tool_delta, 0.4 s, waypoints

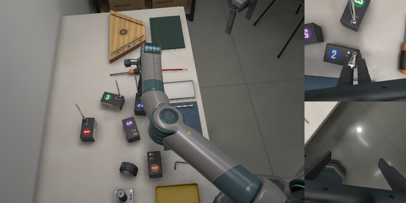R 364 913 945, 0 100 0, 77 0 64, 128. L -98 1053 674, -23 97 -7, -28 0 96, 10. Camera 1126, -4 86 51, 100 4 0

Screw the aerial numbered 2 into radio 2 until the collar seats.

R501500501500500500500 L502494506474499611490
